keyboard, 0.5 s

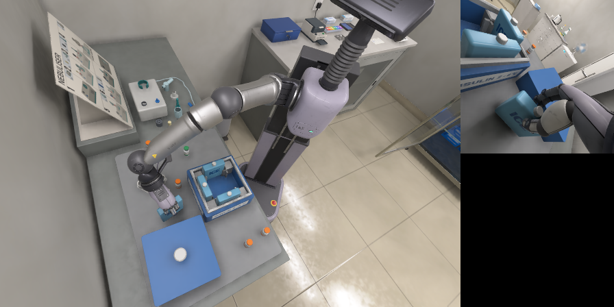R -102 716 234, 0 100 -1, 68 -1 -74, 24, tips 13 20 105, 20 56 105, 5 56 106, -8 34 55. Base. Camera 806, 12 83 54, 99 -15 0

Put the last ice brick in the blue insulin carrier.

> d8 r56 w5 q3 x18 thumb 1 21 -6 index -1 -7 -3 middle -1 -12 -4 ring 0 0 -4
